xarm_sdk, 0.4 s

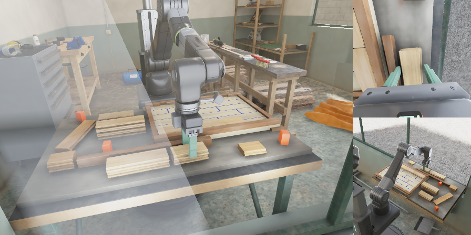R 744 -13 851, 0 0 -100, 100 2 0, 62. Base. Camera 1297 -157 1226, -88 18 -43, 22 97 -5
arm.set_servo_cartesian([743.6, -13.1, 851.0, 179.9, -0.1, 91.4])
arm.set_gripper_position(482)
base.move(0.0, 0.0, 0.0)

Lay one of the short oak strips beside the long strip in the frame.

arm.set_servo_cartesian([742.9, -13.2, 840.5, 180.0, -0.1, 91.4])
arm.set_gripper_position(173)
base.move(-0.1, -0.1, 0.0)
